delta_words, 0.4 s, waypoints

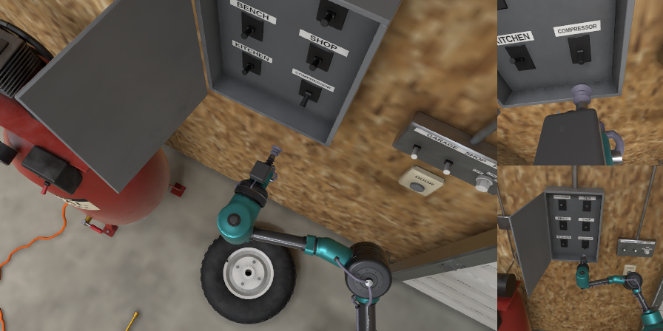R 63 882 332, 47 0 88, 88 -10 -47, 40. Camera 2178, 0 95 32, 100 0 0

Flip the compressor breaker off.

done
